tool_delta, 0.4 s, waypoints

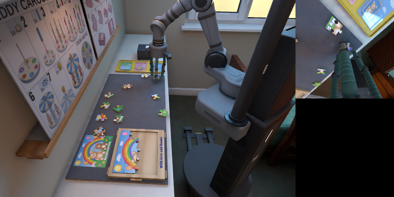R 59 591 987, 0 100 0, 15 0 99, 56. Base. Camera 633, 0 61 79, 100 -1 0

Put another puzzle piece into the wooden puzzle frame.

R500357489501500453491 B500500500
